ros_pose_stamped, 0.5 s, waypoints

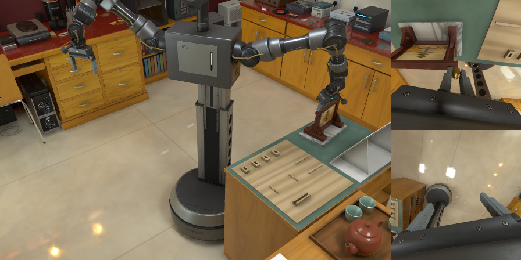R 420 -472 544, 0 0 -100, 0 -100 0, 110. L -119 619 230, -18 -26 -95, 78 -62 2, 18. Base. Camera 1674 659 1332, -74 -33 -59, -38 92 -3
right_pose: {position: {x: 0.4204, y: -0.4719, z: 0.5436}, orientation: {x: -1.000, y: 0.000, z: 0.000, w: 0.000}}
right_gripper: {position: 0.1100}
left_pose: {position: {x: -0.1190, y: 0.6190, z: 0.2296}, orientation: {x: 0.889, y: 0.428, z: -0.141, w: 0.078}}
left_gripper: {position: 0.0178}
base: {forward: 0.0000, left: 0.0000, turn_left: 0.000}

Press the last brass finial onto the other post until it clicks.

right_pose: {position: {x: 0.4210, y: -0.4719, z: 0.5437}, orientation: {x: -1.000, y: 0.000, z: 0.000, w: 0.000}}
left_pose: {position: {x: -0.1444, y: 0.6181, z: 0.2249}, orientation: {x: 0.864, y: 0.472, z: -0.154, w: 0.084}}
left_gripper: {position: 0.0000}
